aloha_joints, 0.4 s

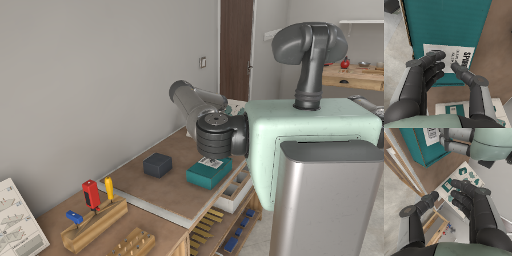R joints 83 21 -102 105 -31 -52 98, 625 86 1023, 74 37 -56, 29 58 77, 23, tips 0 -28 144, 23 14 146, 0 13 146, -23 14 147. L joints 99 24 -122 75 -67 8 20, 631 231 931, 6 11 -99, 52 84 12, 12, tips 0 16 145, 23 -14 147, 0 -14 147, -23 -14 147. Torso joints 803. Base. Camera -633 275 1654, 91 4 -40, 3 -100 -3
[1.721, 0.419, -2.127, 1.316, -1.171, 0.136, 0.351, 0.09, 0.000, 0.016, 0.145, 0.023, -0.014, 0.147, 0.000, -0.014, 0.147, -0.023, -0.014, 0.147, 1.452, 0.363, -1.780, 1.838, -0.543, -0.906, 1.711, 0.18, 0.000, -0.028, 0.144, 0.023, 0.014, 0.146, 0.000, 0.013, 0.146, -0.023, 0.014, 0.147, 0.803, 0.000, 0.000, 0.000]

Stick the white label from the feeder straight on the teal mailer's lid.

[1.689, 0.401, -2.115, 1.336, -1.163, 0.103, 0.392, 0.10, 0.000, 0.016, 0.145, 0.023, -0.014, 0.147, 0.000, -0.014, 0.146, -0.023, -0.014, 0.146, 1.451, 0.362, -1.781, 1.836, -0.542, -0.905, 1.710, 0.19, 0.000, -0.028, 0.144, 0.023, 0.015, 0.146, 0.000, 0.013, 0.146, -0.023, 0.014, 0.147, 0.803, 0.000, 0.000, 0.000]
